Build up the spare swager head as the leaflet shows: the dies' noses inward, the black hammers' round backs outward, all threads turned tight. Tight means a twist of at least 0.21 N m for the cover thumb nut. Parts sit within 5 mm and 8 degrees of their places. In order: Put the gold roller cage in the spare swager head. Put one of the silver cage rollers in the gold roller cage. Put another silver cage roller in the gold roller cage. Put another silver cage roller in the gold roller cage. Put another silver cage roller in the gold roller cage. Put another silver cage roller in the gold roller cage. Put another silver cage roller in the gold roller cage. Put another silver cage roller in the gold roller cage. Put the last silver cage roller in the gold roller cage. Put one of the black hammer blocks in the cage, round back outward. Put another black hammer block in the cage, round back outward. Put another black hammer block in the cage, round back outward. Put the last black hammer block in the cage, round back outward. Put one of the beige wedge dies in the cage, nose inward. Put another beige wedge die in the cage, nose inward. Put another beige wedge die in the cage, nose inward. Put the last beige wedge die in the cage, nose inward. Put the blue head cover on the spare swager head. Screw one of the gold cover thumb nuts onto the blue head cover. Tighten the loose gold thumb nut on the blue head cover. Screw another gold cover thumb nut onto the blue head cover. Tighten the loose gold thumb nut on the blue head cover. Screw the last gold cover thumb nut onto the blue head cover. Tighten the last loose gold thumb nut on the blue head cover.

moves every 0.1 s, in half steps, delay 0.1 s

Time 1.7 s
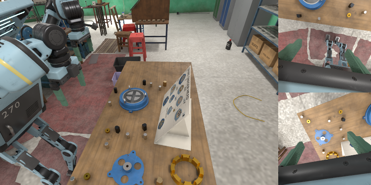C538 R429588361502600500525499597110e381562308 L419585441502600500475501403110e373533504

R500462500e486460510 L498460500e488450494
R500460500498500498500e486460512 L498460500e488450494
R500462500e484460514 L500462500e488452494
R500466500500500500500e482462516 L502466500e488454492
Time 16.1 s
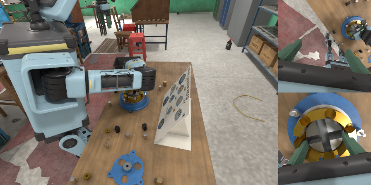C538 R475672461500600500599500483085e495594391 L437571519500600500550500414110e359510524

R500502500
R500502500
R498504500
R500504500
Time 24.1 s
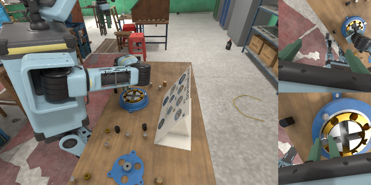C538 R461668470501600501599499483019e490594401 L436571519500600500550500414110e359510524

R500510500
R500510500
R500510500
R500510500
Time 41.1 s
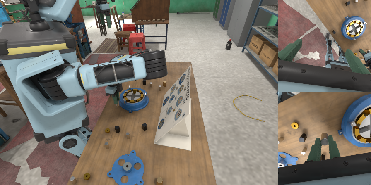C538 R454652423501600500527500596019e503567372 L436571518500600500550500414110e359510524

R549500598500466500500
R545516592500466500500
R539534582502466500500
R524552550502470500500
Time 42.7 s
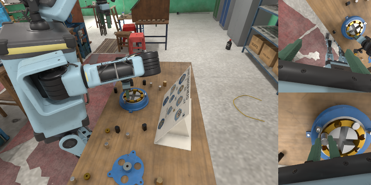C538 R466666448499600500487500599019e499575388 L436571519500600500550500414110e359510524

R500512500
R500512500
R500510500
R500510500
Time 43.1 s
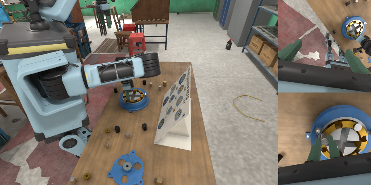C538 R466668448499600500487499599019e499577389 L436571519500600500550500414110e359510524

R498510500
R498512500
R500512500
R500510500
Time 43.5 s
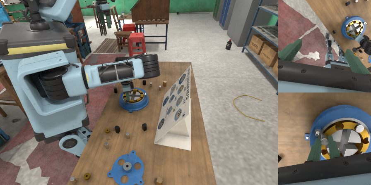C538 R466671448499600500487500599019e499578389 L436571519500600500550500414110e359510524

R500510500
R500510500
R500508500
R500506500500500500510
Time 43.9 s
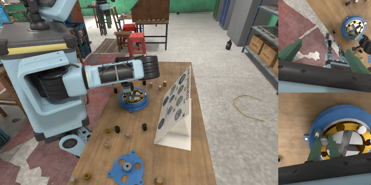C538 R466673448499600500487500599019e498580389 L436571519500600500550500414110e359510524

R500504500500500500509
hold
hold
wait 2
R500478500
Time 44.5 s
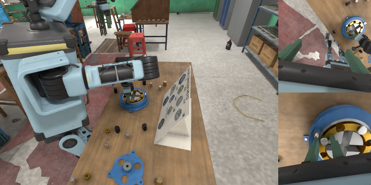C538 R466674448499600500487500599028e498581390 L436571519500600500550500414110e359510524

R504454500
R516446508
R528452516498500500510
R538462524
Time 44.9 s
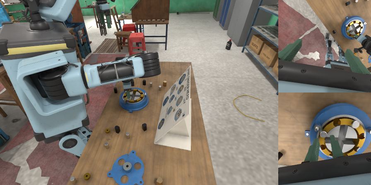C538 R468665449499600500487500599028e499576388 L436571518500600500550500414110e359510524

R540472526
R524486516
hold
R500500500
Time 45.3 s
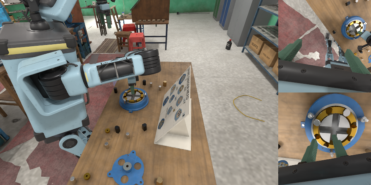C538 R475660453499600500487500599038e499573388 L437571519500600500550500414110e359510524

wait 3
B500501499
B500503495
B500506488
B500510482
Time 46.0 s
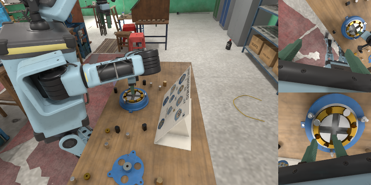C538 R475660453499600500487500599038e499573388 L437571519500600501550500413110e359510524

B500513477
B500516471
B500520465
B500523460
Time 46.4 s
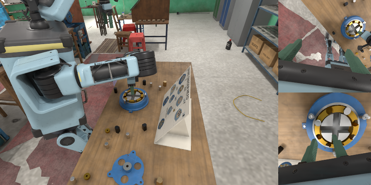C538 R475660452499600500494500600038e494573385 L441571520500600500544500410110e364510530

B500525455
B500527451
B500530447
B501532443
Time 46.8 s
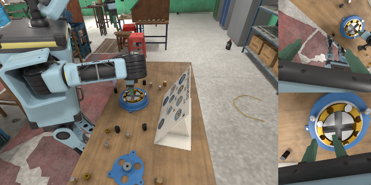C538 R474660449499600500507500600038e484573380 L450571521500600500531500405110e375510542

B501534439
B501535436
B501536435
B501538433
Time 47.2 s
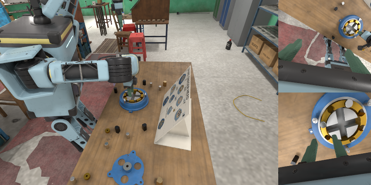C538 R472660446499600500526500597038e470573376 L462571521500600500514500401110e392510555

B501539431
B501538431
B501538431
B501539431
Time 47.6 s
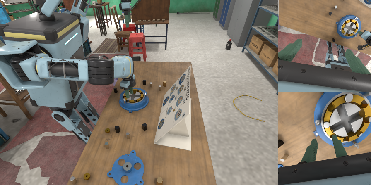C538 R470660442499600500545500589038e453573375 L475571518500600500493500400110e414510566

B501538432
B502538433
B501537434
B501535436
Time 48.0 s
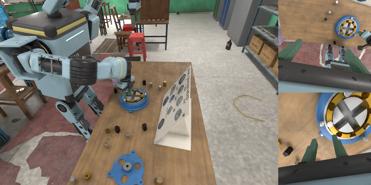C538 R466660440499600500563500578038e436573377 L487571513500600500472500404110e438510572

B501533440
B501532444
B500530447
B500527451
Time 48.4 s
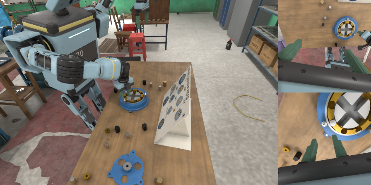C538 R463660438499600501576500565038e422573382 L497571505500600500455500411110e460510573

B500524455
B500522461
B500519466
B500516472
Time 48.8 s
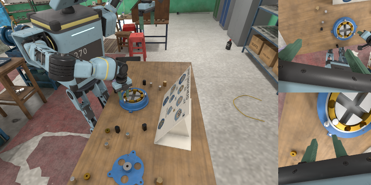C538 R461660437499600501584500554038e412573387 L504571499500600500443500418110e476510571

B500513477
B500510483
B500506489
B500503495
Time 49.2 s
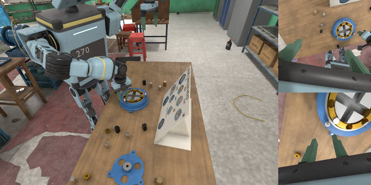C538 R460660436499600501588500548038e407573390 L507571496500600500437500422110e484510570

hold
hold
hold
hold
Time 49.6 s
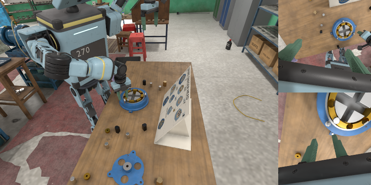C538 R459660436499600501588500547038e407573391 L507571495500600500437500423110e485510569

R504502476
R510504450
R513506426
R515506410
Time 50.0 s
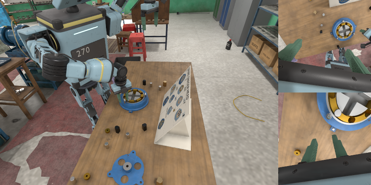C538 R461660429499600501588500547038e405573389 L507571495500600500437500423110e485510570

R517506402
R517506402
R517506404
R517506404
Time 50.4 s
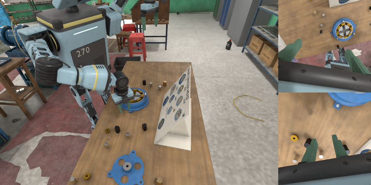C538 R464662408499600501588500547038e399575385 L507571495500600500437500423110e485510570

R517510404
R515516408
R513530420498500498500
R511542438
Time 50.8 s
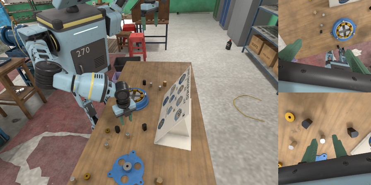C538 R467664387499600501588500547038e397579384 L507571495500600500437500423110e485510570

R508546468
R504538490
R500522500
hold
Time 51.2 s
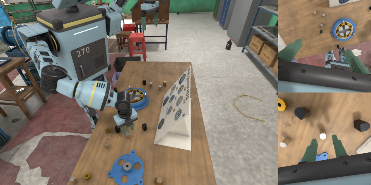C538 R468673381500600500588500547038e399586386 L507571495500600500437500423110e485510570

hold
hold
R496520500
R494536498
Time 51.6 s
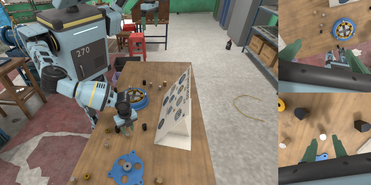C538 R468674381500600500588500547038e399586386 L507571495500600500437500423110e485510570

R494532498
R498516498
hold
hold
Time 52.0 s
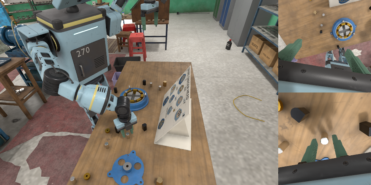C538 R467680381500600500588500547038e399590387 L507571495500600500437500423110e485510570

R502500500
R502500500500500500462
R500500500
hold
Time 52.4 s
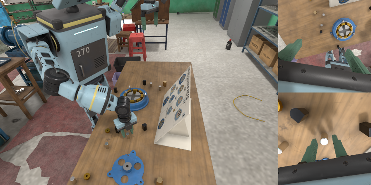C538 R467680381500600500588500547031e399590387 L507571495500600500437500423110e485510570

hold
hold
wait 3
R500482500
R500460500e496470490
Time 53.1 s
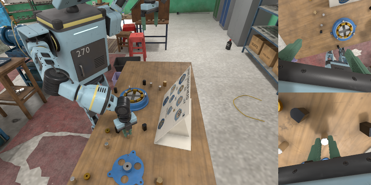C538 R467679381500600500588500547019e399590387 L507571495500600500437500423110e485510570

R500430500e490450484
R500410506
R506410528
R517428558
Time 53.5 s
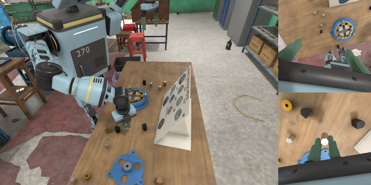C538 R467663382500600500588500547019e397580384 L507571495500600500437500423110e485510570

R525460586
R527484606
R529496612
R529498612
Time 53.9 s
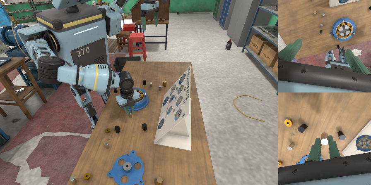C538 R473656401500600500588500547019e401574387 L507571495500600500437500423110e485510569

R529500612e552494546
R529500612
R529498612
R529502612
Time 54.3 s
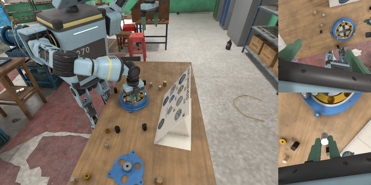C538 R480656426500600500588500547019e412573396 L507571495500600500437500423110e485510570

R529506612
R527512604
R521526578
R512540546
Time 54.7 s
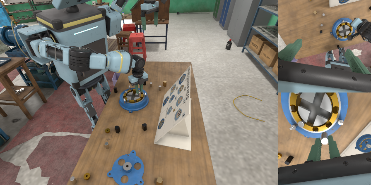C538 R486658449500600500588500547019e423576410 L507571495500600500437500423110e485510569

R506536520
R502522506
R500510498
hold
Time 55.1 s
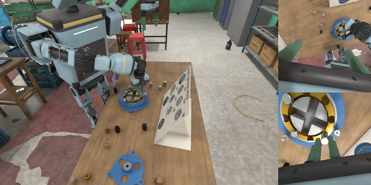C538 R487664453500600500588500547019e426581416 L507571495500600500437500423110e485510569

hold
hold
R500502500502500500500
R500504498504500500500
R500506496504502500500
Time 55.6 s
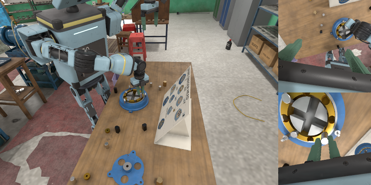C538 R487665452500600501588499547019e426582415 L507571495500600500437500423110e485510570

R500508498
R500510500
R500512500
R500512500
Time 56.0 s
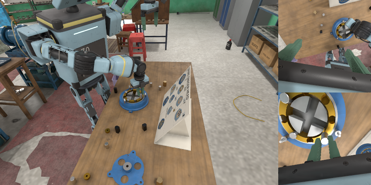C538 R487667452500600503589499546019e425583415 L507571495500600500437500423110e485510570

R500512500
R500510500
R500510498
R500510498
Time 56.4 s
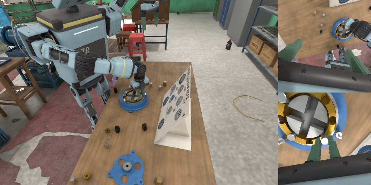C538 R487670452500600502589499546019e426585416 L507571495500600500437500423110e485510569

R500512498
R500512498
R500512498
R500510498
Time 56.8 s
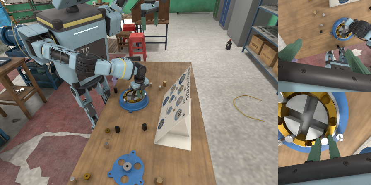C538 R487672452500600503589499546019e426586416 L507571495500600500437500423110e485510570

R500508498
R502504498500500500510
R500504498500500500509
R500502500
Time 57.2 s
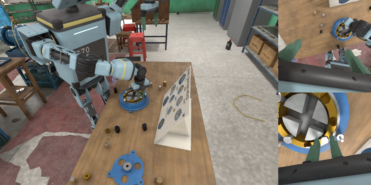C538 R487673452500600503589499546028e426587417 L507571495500600500437500423110e485510570

hold
hold
hold
R500476500
R496454490
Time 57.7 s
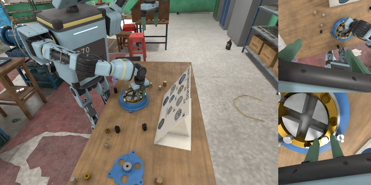C538 R487673452500600502589499546028e426588417 L507571495500600500437500423110e485510569

R478452454
R457464420500500500510e459458426
R447480398
R445492394
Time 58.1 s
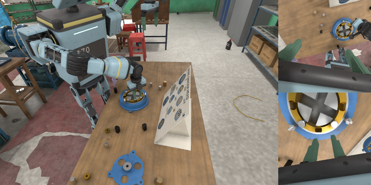C538 R481664440501600502589498546038e421580407 L507571495500600500437500423110e485510570

R445500394498500502500
R445500392
R445500394
R445500394
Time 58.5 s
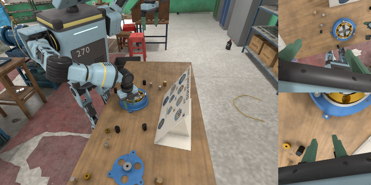C538 R469663417500600502589499546038e407576391 L507571495500600500437500423110e485510570

R445500394
R443502392e432490459
R445500394
R445500394498500500500
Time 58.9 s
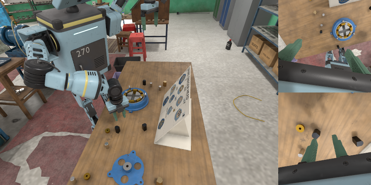C538 R456664394500600502589499546038e391575380 L507571495500600500437500423110e485510570

R445502394
R447508398
R457524416
R467540440
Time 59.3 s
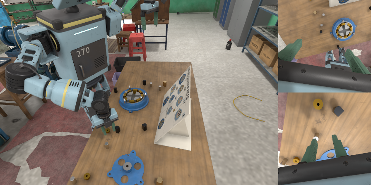C538 R444665372500600501589499546038e377575374 L507571495500600500437500423110e485511570

R484544468498502502500
R496536490
R502520500
R500508502
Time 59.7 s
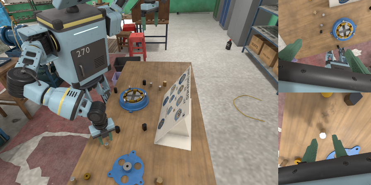C538 R441673366499600500589500546038e375580374 L507571495500600500437500423110e485511570

hold
hold
R494510500
R490522500e500504502
R492530500
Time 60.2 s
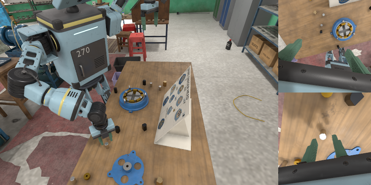C538 R441674366500600500589500546038e375581374 L507571495500600500437500423110e485510570

R500528500
R500522502
R500506500
hold
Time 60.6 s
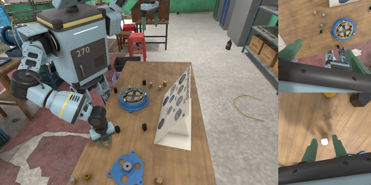C538 R440680367499600500589500546038e376584375 L507571495500600500437500423110e485510569

R498500500500500500462
R500500500
hold
hold
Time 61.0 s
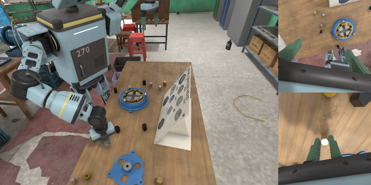C538 R440680367500600500589500546019e376583375 L507571495500600500437500423110e485510570

hold
hold
R500482500
R500460500
R500428498
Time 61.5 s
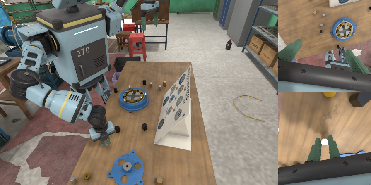C538 R440677366499600500589500546019e376583375 L507571495500600500437500423110e485510569

R502408504
R514410528
R526428556
R537458582e534470508
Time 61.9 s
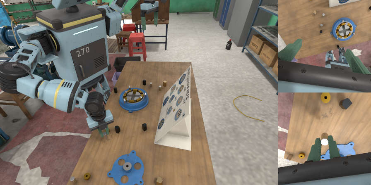C538 R442660371500600500589500546019e372574373 L507571495500600500437500423110e485510570

R547484598e552482516
R549498604500498500500e560494521
R551496606e564498525
R547500606e568500529
